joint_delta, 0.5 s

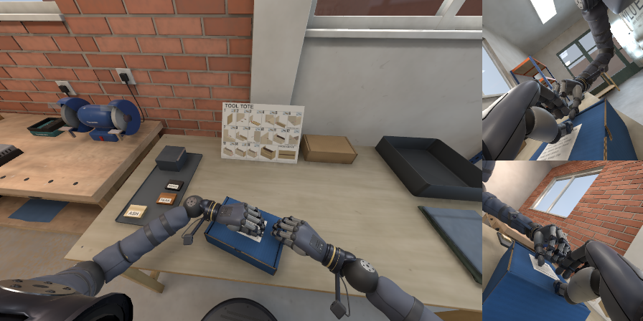R joints -2 53 -40 121 -31 19 66, 360 -53 93, 32 72 -61, 24 56 79, 9, tips 15 37 123, 21 60 125, 4 60 125, -13 60 121, -27 63 109. L joints 10 37 -35 109 -58 55 95, 352 10 102, -5 -79 -61, 4 61 -79, 12, tips 15 -33 125, 21 -60 126, 4 -61 126, -13 -60 122, -27 -63 109. Torso joints 720. Base. Head 11 43. Camera 130 17 617, 72 15 -68, 20 -98 0

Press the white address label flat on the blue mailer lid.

R501497497494498501499520t500480503i500500500m500500500r500501500l500500500 L495496500481506509479501t499500499m500500500r500500500l500500500 B500500500
